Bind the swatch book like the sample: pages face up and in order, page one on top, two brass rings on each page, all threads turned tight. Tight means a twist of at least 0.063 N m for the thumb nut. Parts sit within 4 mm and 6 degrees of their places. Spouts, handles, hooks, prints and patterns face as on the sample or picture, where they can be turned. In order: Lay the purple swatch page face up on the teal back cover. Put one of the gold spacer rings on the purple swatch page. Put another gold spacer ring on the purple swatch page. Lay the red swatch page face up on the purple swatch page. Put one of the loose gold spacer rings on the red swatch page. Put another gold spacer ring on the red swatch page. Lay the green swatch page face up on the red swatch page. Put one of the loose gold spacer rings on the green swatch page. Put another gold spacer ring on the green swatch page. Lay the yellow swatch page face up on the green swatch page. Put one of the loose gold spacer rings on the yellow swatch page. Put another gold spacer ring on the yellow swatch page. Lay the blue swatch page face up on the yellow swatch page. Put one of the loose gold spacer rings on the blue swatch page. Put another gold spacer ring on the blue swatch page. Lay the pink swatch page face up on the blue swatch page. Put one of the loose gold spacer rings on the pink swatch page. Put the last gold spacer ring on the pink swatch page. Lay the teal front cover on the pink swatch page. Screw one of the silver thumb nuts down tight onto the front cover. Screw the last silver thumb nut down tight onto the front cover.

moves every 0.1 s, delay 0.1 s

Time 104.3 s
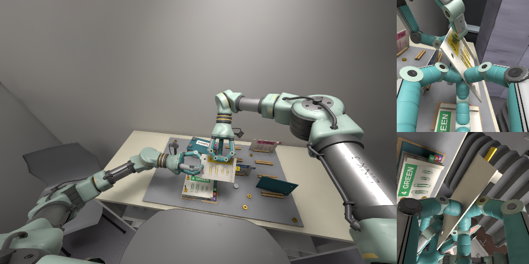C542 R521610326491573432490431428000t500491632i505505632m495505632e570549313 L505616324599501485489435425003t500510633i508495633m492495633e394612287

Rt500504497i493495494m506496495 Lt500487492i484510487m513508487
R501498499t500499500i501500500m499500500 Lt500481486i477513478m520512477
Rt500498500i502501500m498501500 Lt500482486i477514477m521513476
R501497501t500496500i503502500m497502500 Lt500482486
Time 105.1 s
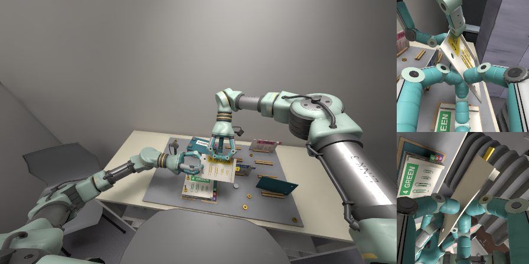C542 R521608327491573432489431428011t500485632i510507632m490508632e569548313 L505616324599501485489435425000t500509632i506495632m495495632e394612287

R512457501512509491500 L496502498495500501500
R518468486517514487500t500502500i500499500m500499500 L490505497491500502500
R525487471521517485500 L479512496481499503500
R530503462523520485500i499499500 L468518496471499504500
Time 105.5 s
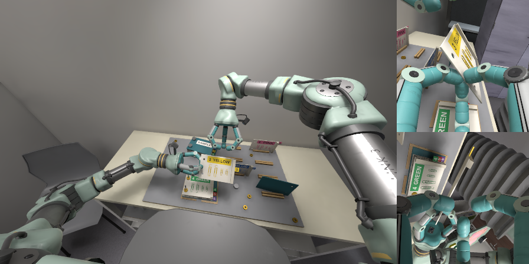C542 R523597330492578438481438424024t500479632i517510632m483511632e573537310 L505617324599501485490433426000t500509632i506495632m495495632e393612286

R534518456524521486500 L460525495463499505500e479490487
R535527452524523488500 L457530496458499506500
R535537451524523489500e560509469 L463535496457500506500
R535543452523522491500e554514470 L472539497458500506500
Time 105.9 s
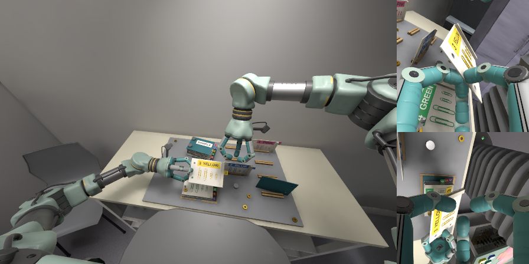C542 R534600319496593464454467418021t500482632i516509632m484509632e595534302 L493624323599501486494411454000t500509632i506495632m495495632e387609282

R532551456521520493500e544520475 L484536497465500505500
R529556460518518495500 L492529498474500504500
R523562467515515497500 L498517499484500502500
R517566474512512498500
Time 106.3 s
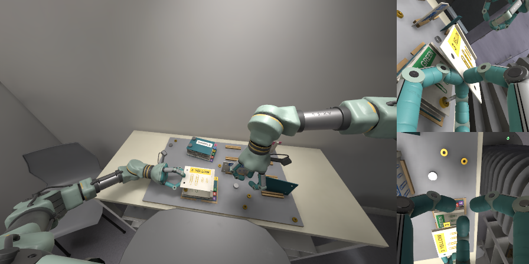C542 R545615307499599489434491426021t500482632i516509632m484509632e610539294 L486635323599500485499400493000t500509632i506495632m495495632e386609281

R511569482508508499500
R507568489505505500500
R504558494
R502544497
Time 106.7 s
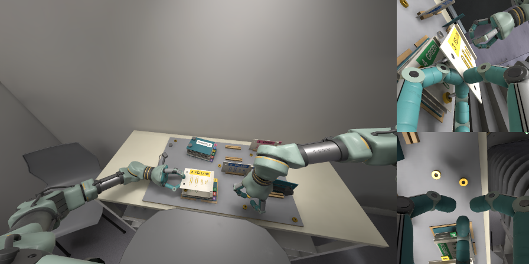C542 R549637300500600499426499433021t500482632i516509632m484509632e614554292 L486637323599500485500400501000t500509632i506495632m495495632e386610281

R501526498
hold
hold
hold
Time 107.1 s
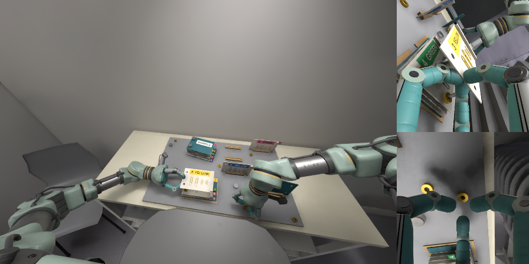C542 R549648300500600500426500433021t500482632i516509632m484509632e614562292 L486637323599500485500400500000t500509632i506495632m495495632e386610281

hold
hold
Lt500482486m522514475
L500499499
R500499500
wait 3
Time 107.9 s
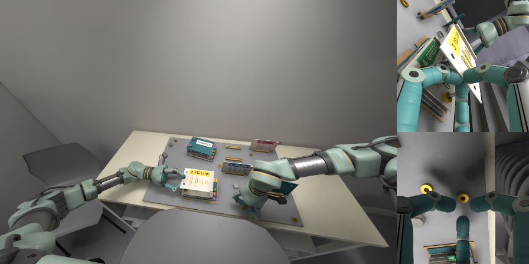C542 R549648300500600500426500433021t500482632i516509632m484509632e614563292 L486637323599500485500400500000t500509632i506495632m495495632e386610281

hold
L501499499501499502500
L502500499
L503501498501499503500
L503502498501499503500
L502503498501499504500
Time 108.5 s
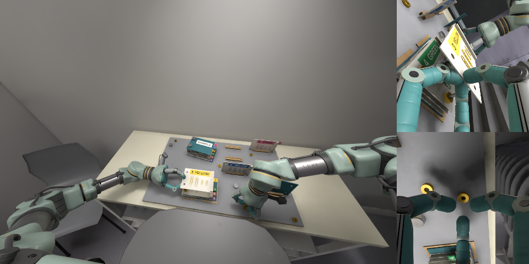C542 R549648300500600500426500433021t500482632i516509632m484509632e614563292 L486638323599502486502400500000t500509632i506495632m495495632e386610281

L501505498501500504500
L501506499501500504500
L500506499501500504500
L500506499501500504500
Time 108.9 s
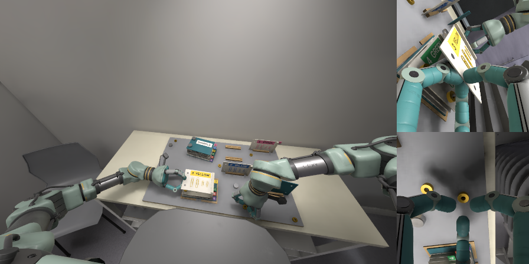C542 R549648300500600500426500433021t500482632i516509632m484509632e614563293 L486640323599506487506400499000t500509632i506495632m495495632e386609281

L500506499501500504500
L500506499501500504500
L500506499500500504500t500483487m522514474
L500506499500500504500
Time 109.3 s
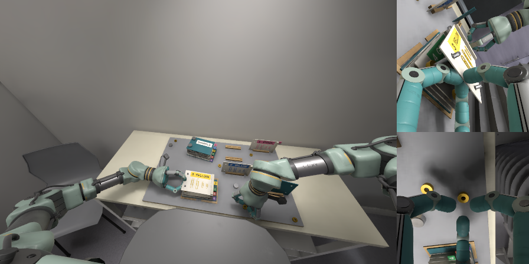C542 R549648300500600500426500433021t500482632i516509632m484509632e614563292 L486642323599510487510401498000t500509632i506495632m495495632e386609281

L501506499500500504500m521514476
L501505499501500504500
L501503499
L500502499
